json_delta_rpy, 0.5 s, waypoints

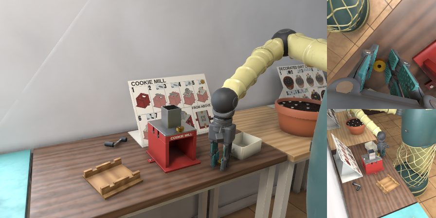R 492 -49 23, 0 0 -100, 98 20 0, 26. Base. Camera 57 620 469, 71 -64 -30, -67 -74 -1

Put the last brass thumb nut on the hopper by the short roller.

{"arm": {"position": {"x": 63.7, "y": 0.7, "z": 164.6}, "rotation": {"roll": 0.5, "pitch": -0.2, "yaw": -12.6}, "grip": 0.00}, "base": {"forward": 0.1, "left": 0.0, "turn_left": 0.0}}
